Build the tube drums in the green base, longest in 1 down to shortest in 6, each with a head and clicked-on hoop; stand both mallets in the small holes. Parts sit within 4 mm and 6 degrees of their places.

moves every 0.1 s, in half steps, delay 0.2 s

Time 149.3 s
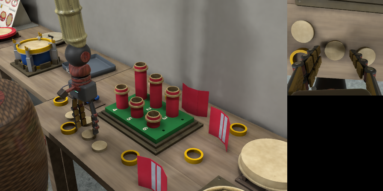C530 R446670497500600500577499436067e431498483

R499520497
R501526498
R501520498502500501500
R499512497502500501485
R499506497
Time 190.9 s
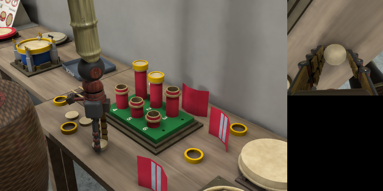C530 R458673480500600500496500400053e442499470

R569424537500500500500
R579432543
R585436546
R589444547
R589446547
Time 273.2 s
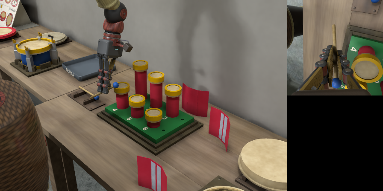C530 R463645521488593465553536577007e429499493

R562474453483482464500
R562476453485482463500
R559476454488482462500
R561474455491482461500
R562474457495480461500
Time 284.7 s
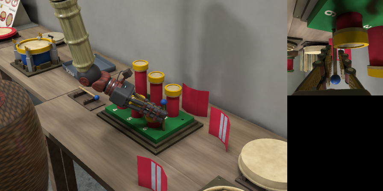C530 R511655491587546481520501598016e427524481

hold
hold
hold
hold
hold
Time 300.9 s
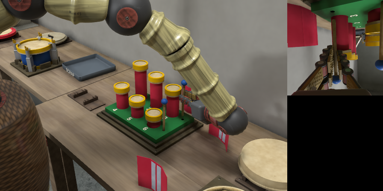C530 R533648504463525590408500462007e488551439

hold
hold
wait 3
R497496503
R494496504
hold
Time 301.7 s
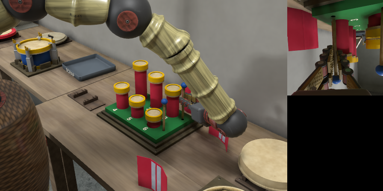C530 R533649504463525589408501462007e488553439

hold
hold
hold
R498500499
R498504499498500499500
R497508501
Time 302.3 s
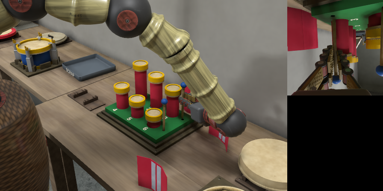C530 R533649505463525589408501462007e488553440

R497508501
R497510501
R497510501
R496508500
R496508500
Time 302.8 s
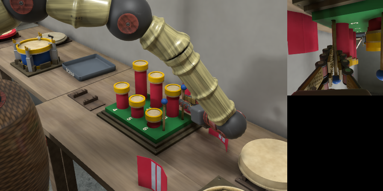C530 R533652505463526589408500462007e488556440

R496508498499500497500
R496510500
R496508500
R496506500
R496500500
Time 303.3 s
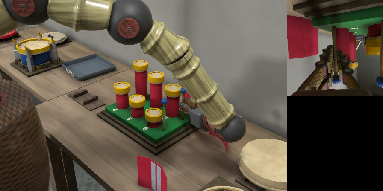C530 R533655505463527589408501461007e489558440

hold
hold
hold
R496496500499500502510
R496496500499500502508
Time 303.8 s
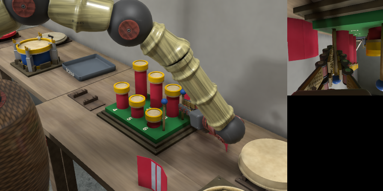C530 R533656505463527589408501462007e489558440

hold
R496496500500500500500
hold
hold
hold
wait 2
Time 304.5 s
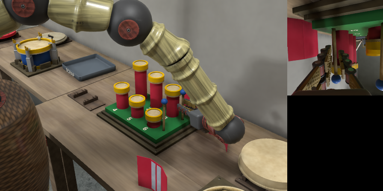C530 R533656505463526589408501462015e489558440

hold
hold
hold
hold
hold
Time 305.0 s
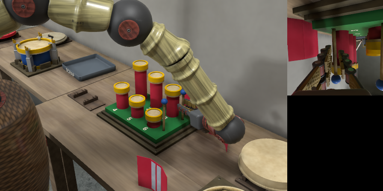C530 R533656505463526589408501462015e489558440

R500494489
R505490478
R512476462
R515460454500500500535
R515436454
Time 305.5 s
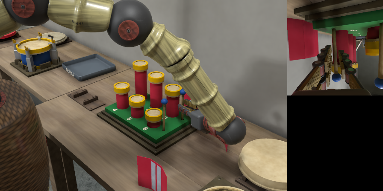C530 R534656502463526589408501462015e489558437

R512420462
R510420467
R509438469
R506470476
R504494486
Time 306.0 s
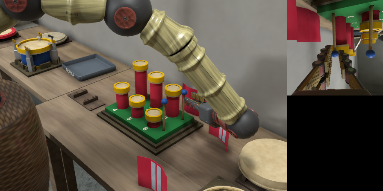C530 R538640491464527589407501462020e488546431

R498504495
hold
hold
R496496500
hold
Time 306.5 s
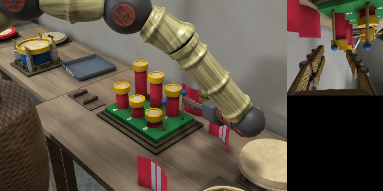C530 R539639489463526589408501462050e488547430

hold
hold
hold
hold
hold
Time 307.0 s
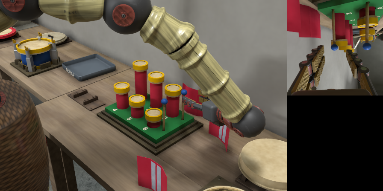C530 R539639489463526589408501462050e488547430

hold
hold
hold
hold
hold
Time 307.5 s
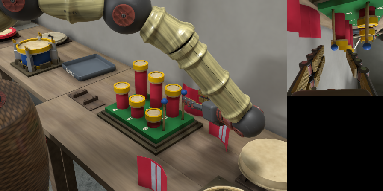C530 R539639489463526589408501462050e488547430

done
